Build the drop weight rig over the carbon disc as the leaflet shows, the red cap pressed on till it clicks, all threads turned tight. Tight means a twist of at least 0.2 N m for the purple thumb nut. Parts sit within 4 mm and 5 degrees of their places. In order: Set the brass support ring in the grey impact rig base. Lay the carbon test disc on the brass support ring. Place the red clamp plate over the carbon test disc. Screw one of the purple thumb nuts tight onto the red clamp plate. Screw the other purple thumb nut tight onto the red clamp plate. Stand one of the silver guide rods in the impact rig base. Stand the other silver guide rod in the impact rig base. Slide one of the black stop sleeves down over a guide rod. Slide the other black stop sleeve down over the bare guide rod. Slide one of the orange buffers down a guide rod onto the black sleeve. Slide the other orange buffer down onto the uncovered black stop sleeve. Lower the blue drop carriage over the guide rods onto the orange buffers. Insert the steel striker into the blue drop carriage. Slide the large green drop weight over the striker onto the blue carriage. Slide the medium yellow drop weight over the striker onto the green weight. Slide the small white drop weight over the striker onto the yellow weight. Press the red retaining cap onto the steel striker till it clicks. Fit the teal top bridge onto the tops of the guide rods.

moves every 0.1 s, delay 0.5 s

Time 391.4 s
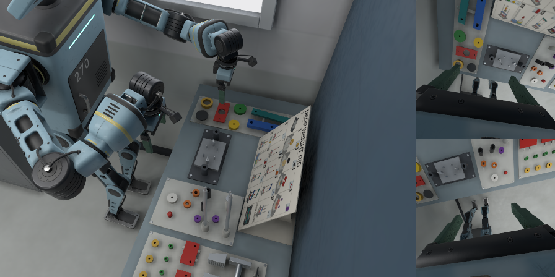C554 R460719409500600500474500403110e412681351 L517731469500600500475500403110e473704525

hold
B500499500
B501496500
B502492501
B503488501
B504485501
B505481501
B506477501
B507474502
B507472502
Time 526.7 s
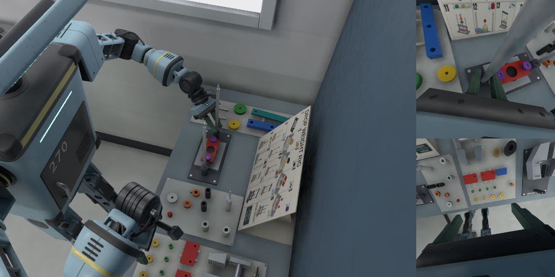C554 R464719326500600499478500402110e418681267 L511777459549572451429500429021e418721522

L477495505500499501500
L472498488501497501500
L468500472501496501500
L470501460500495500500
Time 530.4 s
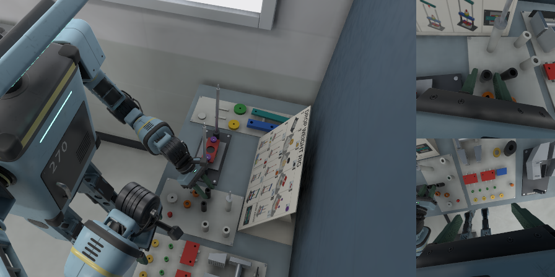C554 R464719326500600499478500403110e418681267 L502787393556574464446500416035e419755469

L495477499500504500490
L487466498500509500500
L480459499500513500500
L476456499500515501500
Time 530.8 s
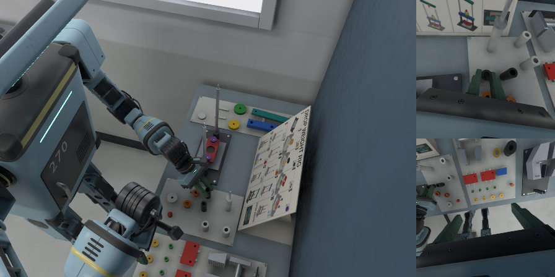C554 R464719326500600499478500403110e418681267 L502787393556574464446500416020e419755469

L476454500500516501500
L478452501500516500500
L480451503500515500500
L484450505500513500500
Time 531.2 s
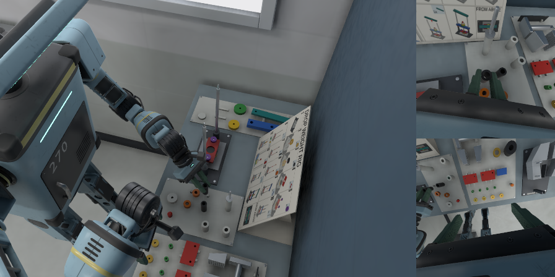C554 R464719326500600500478500403110e418681267 L498776393553574459439500421020e420754471

L489450508500510500500
L494450511500508500500
L499450514500506501500
L505451517500505501500
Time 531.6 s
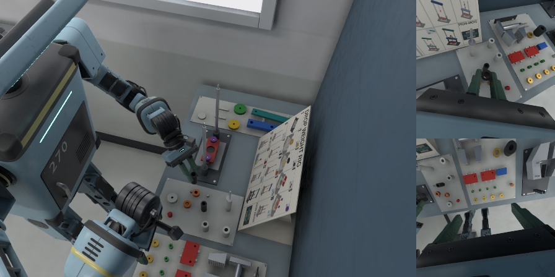C554 R464719326500600500478500403110e418681267 L489756393542574448423500437020e426750478

L510453519500504500500
L513455521500503500500e527470511
L516458523500503500500e525465519
L519461525500504500500e520462525
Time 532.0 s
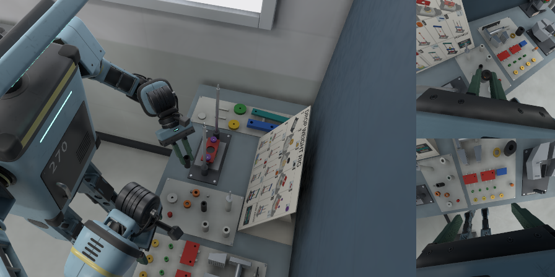C554 R464719326500600500478500403110e418681267 L484735397535574443414500448020e437744481

L520470525500504500500e512467526
L519481523500503500500e505479520
L515494517500502500500
L509504510
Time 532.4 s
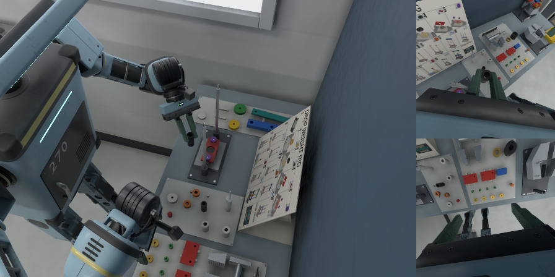C554 R464719326500600499478500403110e418681267 L489715405531575441412500453020e449733484

L504506505
hold
L500501500
hold
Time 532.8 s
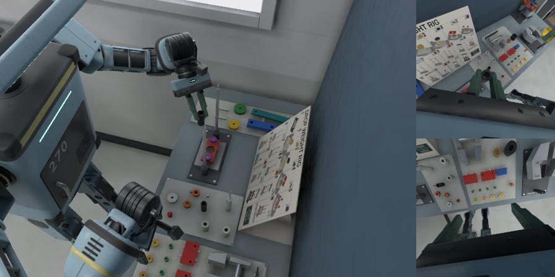C554 R464720326500600500478500403110e418681267 L497704416528575440409499458020e455719494

hold
hold
hold
L500501500
L500503499
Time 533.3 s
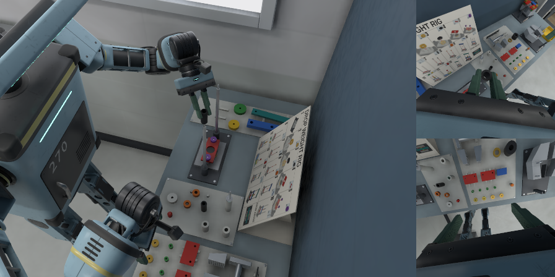C554 R464719326500600499478500402110e418681267 L499706418528575440409500458020e454720496

L500505500
L500506500
L500505500
L500505500
L500506500
L500506500
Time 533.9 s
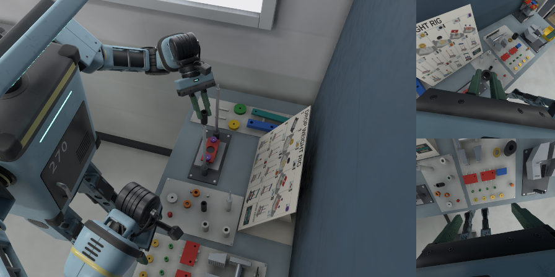C554 R464719326500600499478500403110e418681267 L498706417528575440409500458020e454720496

L500506500
L500506500
L500506500
L500506500
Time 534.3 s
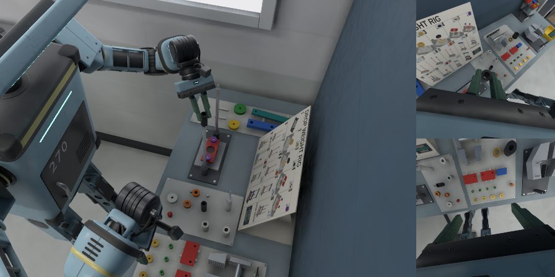C554 R464719326500600500478500403110e418681267 L498709417528575440409500458020e452721496

L500506500
L500505500
hold
hold
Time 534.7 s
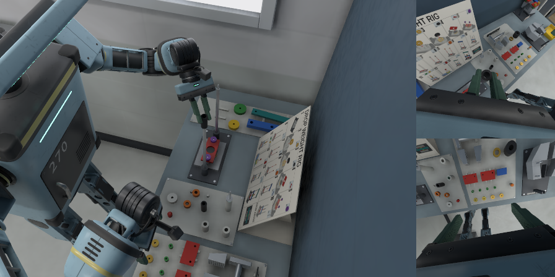C554 R464719326500600500478500403110e418681267 L498711417528575440409500458020e451722497

L500502500
L500509500
L500519500
L500533500499501500500
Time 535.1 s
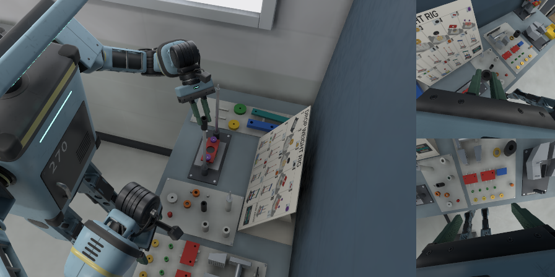C554 R464719326500600499478500403110e418681267 L498714417528575440409500458020e449724497

L500545500
L500551500
L500553500e473520502
L500554500e474519500
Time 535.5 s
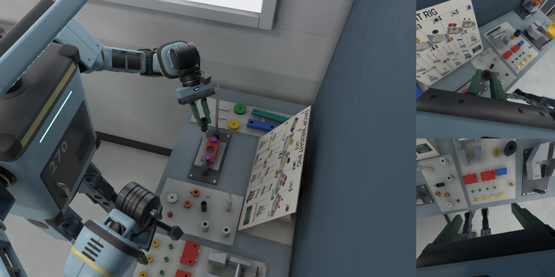C554 R464719326500600500478500403110e418681267 L498716417528575440409500458020e449724498

L500555500e475517499
L500555501
L500553500
L500548500
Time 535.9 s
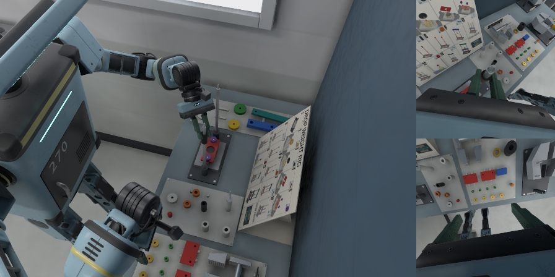C554 R464719326500600500478500403110e418681267 L498736417527574439409499459020e439731500

L500540500
L500527500
L500516500500499500510
L500508500
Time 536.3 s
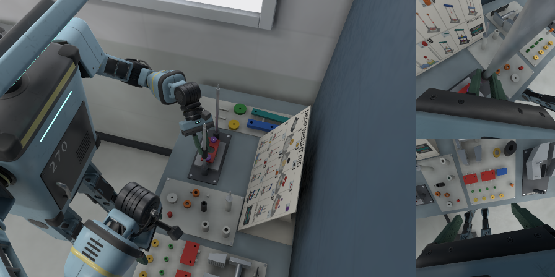C554 R464719326500600500478500403110e418681267 L498759417527574439409499459020e429739500

hold
hold
hold
hold
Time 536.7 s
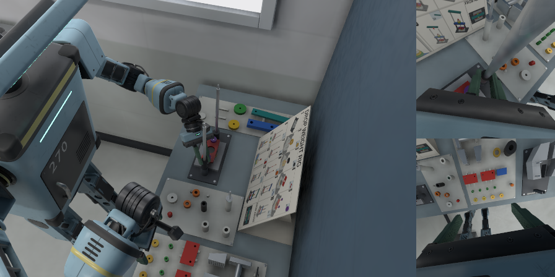C554 R464719326500600499478500403110e418681267 L498774417527574439409499459020e423742498

L496496508
L492493515
L487491518500499500500
L483490513500497500500
L475488500500493500500
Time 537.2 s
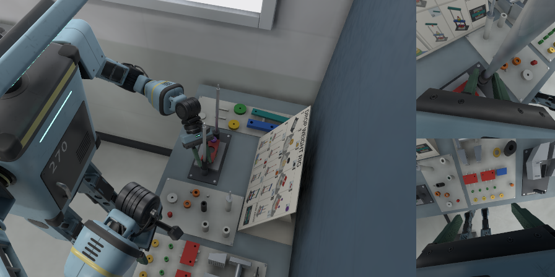C554 R464719326500600499478500403110e418681267 L498776417527574439409499458030e423743498

L469488485500491500500e477511495
L472493469500491500500
L482500458500493500506
L494506451500496500500
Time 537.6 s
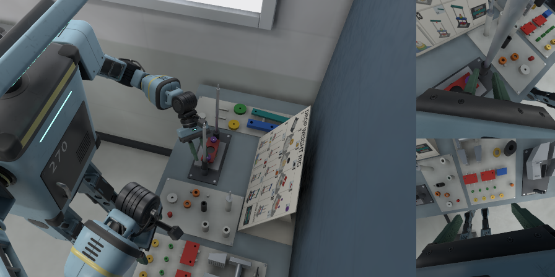C554 R464719326500600500478500402110e418681267 L494772423528574439410499457030e419741503

L506510449501498500500
L516512451
L523512454500499500500
L527512460
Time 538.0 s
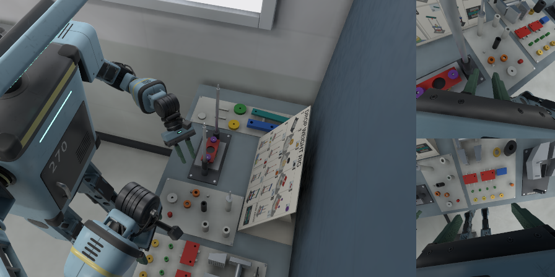C554 R464719326500600499478500403110e418681267 L483769415535574443415500447030e411744501

L528511465
L523508475
L515505485
L508502494
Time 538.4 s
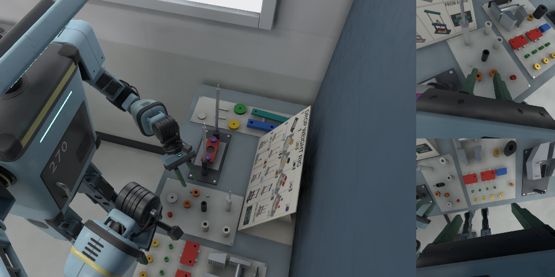C554 R464719326500600499478499403110e418681267 L486773394537575445417500444036e416753482

hold
hold
hold
L500501500
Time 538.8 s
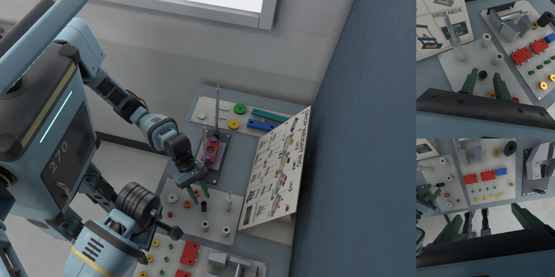C554 R464719326500600499478500403110e418681267 L497777380537575445417500444036e425753467

hold
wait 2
L500505500
L500512500
L500518500
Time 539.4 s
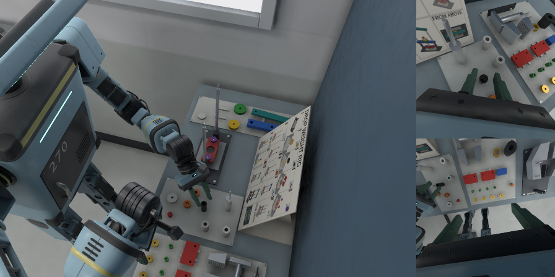C554 R464719326500600500478500403110e418681267 L498778379538575445417500444036e427753465

L500519500
L500516500
L500512500
hold
L499502501
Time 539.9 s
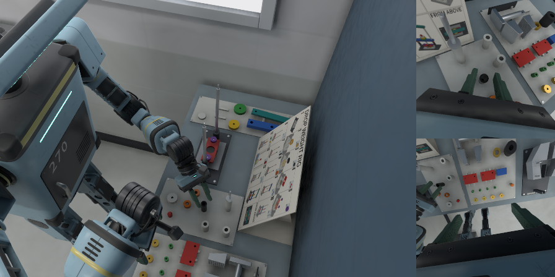C554 R464719326500600500478500403110e418681267 L498781379538575445417500444036e426753465

hold
L500500500500500500476
hold
hold
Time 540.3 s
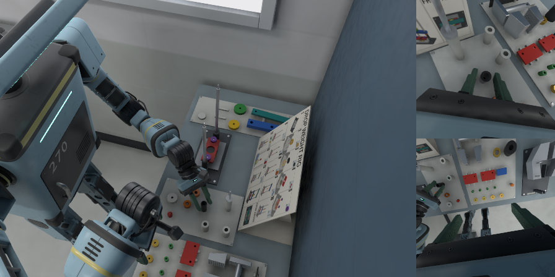C554 R464719326500600499478500403110e418681267 L498787379538575445417500444036e425754465

hold
L500496501
L499489502
L494483507
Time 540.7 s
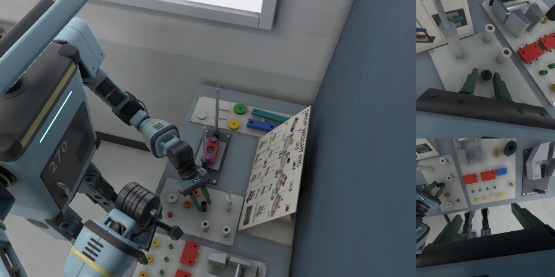C554 R464719326500600499478500403110e418681267 L498787379538575445417500444028e424754465

L486480516e490502514
L479478526
L476474534
L476471538
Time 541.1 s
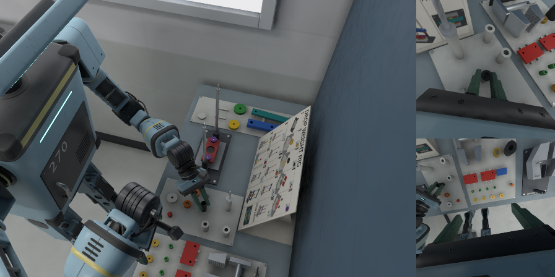C554 R464719326500600500478500403110e418681267 L498786380538575445417500444021e425754466

L479469540
L485467541
L492464541
L499463540
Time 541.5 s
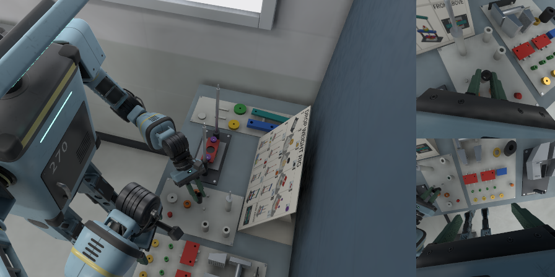C554 R464720326500600500478500403110e418681267 L492779386538575445418500443021e421754471

L505462538
L510460537
L514459536
L517460534500501500500e516478519
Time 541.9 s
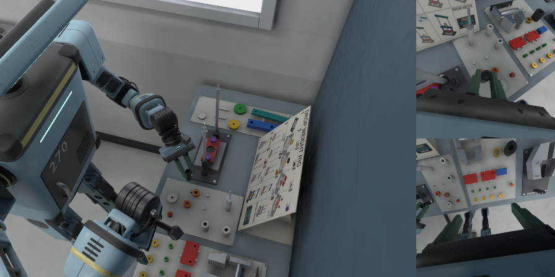C554 R464719326500600500478500403110e418681267 L484765403538574445418500443021e416751488

L520460533e518479515
L521459531
L522459529
L522457529
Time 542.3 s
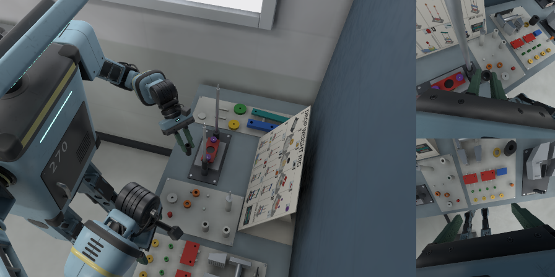C554 R464719326500600500478500403110e418681267 L485749419538575445417500443021e419742501

L521458528
L521458529
L521460530
L520468531500499500500e513480504
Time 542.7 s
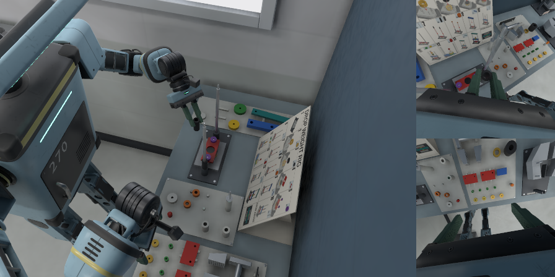C554 R464720326500600500478500403110e418681267 L493732433537575445417500444021e426733509

L518480530
L514494524
L509505515
L504508506
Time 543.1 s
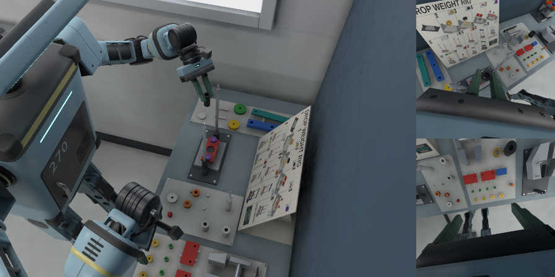C554 R464719326500600499478500403110e418681267 L502713446537575445417500444021e435721513

hold
L500501500
hold
hold
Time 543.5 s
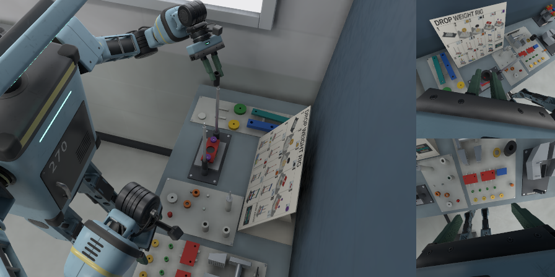C554 R464720326500600500478500403110e418681267 L510704459537575445417499444021e438715516

hold
hold
L500501500
L500503500
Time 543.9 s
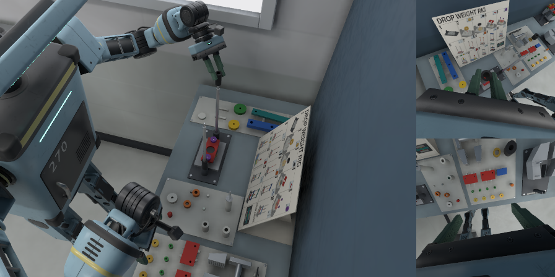C554 R464719326500600499478500402110e418681267 L511706460537575445417500444021e438715516

L500505500
L500506499
L500506500
L500505500
L500506500
L500506500
L500506500
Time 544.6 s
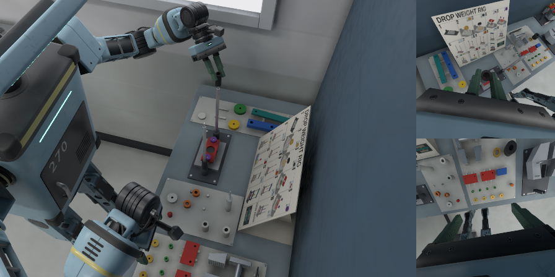C554 R464719326500600500478500403110e418681267 L511707460537575445417500443021e437716516

L500505500
L500506500
L500506500
L500505500
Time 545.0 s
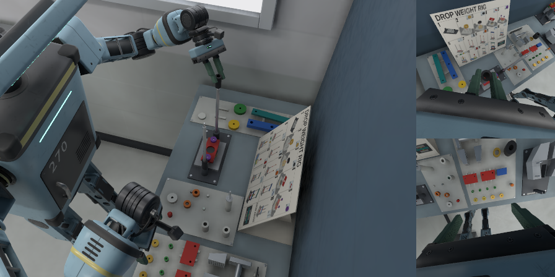C554 R464719326500600500478500403110e418681267 L511710460537575445418500443021e436717516

L500504500
hold
hold
hold
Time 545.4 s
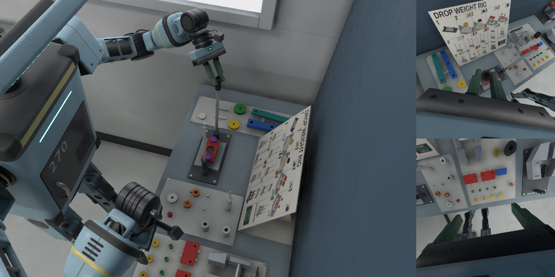C554 R464719326500600500478500403110e418681267 L511712460537575445417500444021e435718516

L500509500
L500520500
L500534500
L500544500
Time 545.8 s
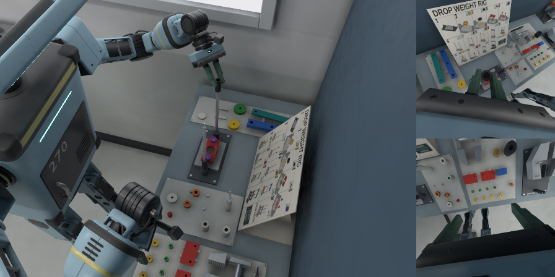C554 R464719326500600499478500403110e418681267 L511714460537575445417500444021e434719516

L500552500500499500500
L500553500e479523491
L500555500e481522489
L500555500e482520489
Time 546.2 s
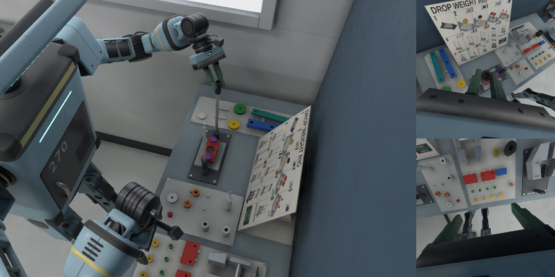C554 R464719326500600500478500403110e418681267 L511719460537575445417500444021e431723515

L500555500
L499554500
L499547500500500500500
L500539500
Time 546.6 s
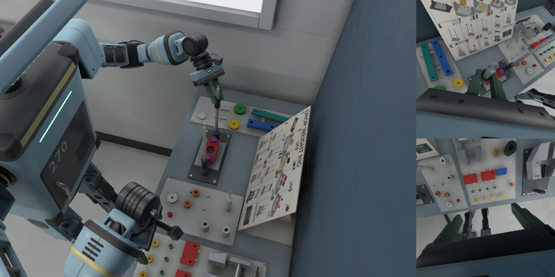C554 R464719326500600500478500403110e418681267 L511741460538575445418499443021e422732512

L500528500
L500517500500500500510
L500508500500500500509
hold
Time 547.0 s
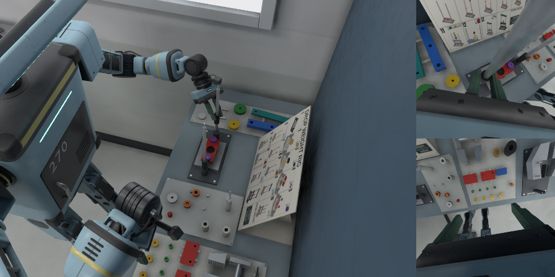C554 R464719326500600500478500403110e418681267 L510765460538575445418499443021e416739507

hold
hold
hold
L495496507
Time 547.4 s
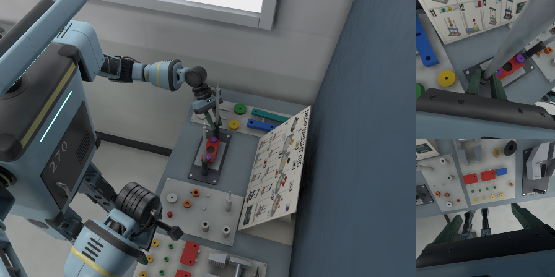C554 R464719326500600499478500403110e418681267 L510775460537574445418499443031e414741505

L490493514
L483492515500499500500
L478494510
L471497497500497500500
L466501482500496500500e466507497
L465504468500496500500e468512489
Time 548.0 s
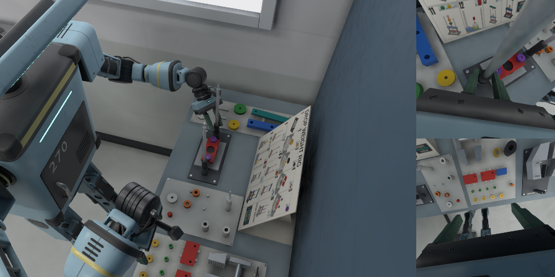C554 R464719326500600500478500403110e418681267 L510775461537574445418499443030e414740506

L469505459500497500512e475514484
L475508452500498500500e484517478
L482507449
L487508447499499500500
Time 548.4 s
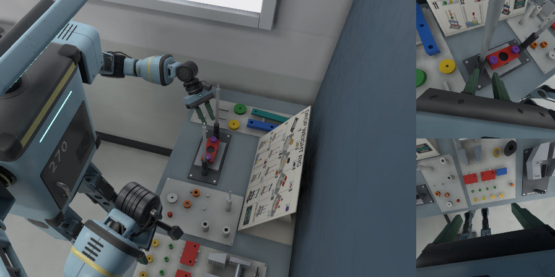C554 R464719326500600500478500403110e418681267 L500772464539575446419499441030e404739510

L491508447
L492508446e503519462
L493508447e503518459
L499510447500498500500
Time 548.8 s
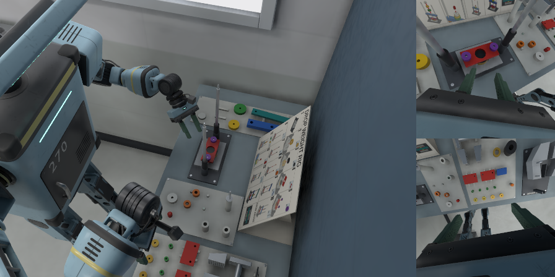C554 R464719326500600500478500403110e418681267 L487775448542575448422500438042e393745504

L506513449500497500500
L515514454500497500500
L521514462
L519511473500499500500
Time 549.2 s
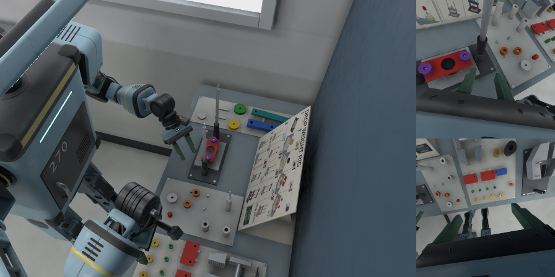C554 R464719326500600499478499403110e418681267 L482778425542574448423499437042e393753490

L513507483
L507503492500499500500
hold
hold
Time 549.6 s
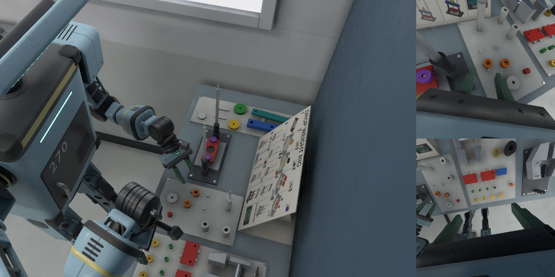C554 R464719326500600499478500403110e418681267 L485783403544574449425500434042e397758472

hold
hold
L500508501
L500515501
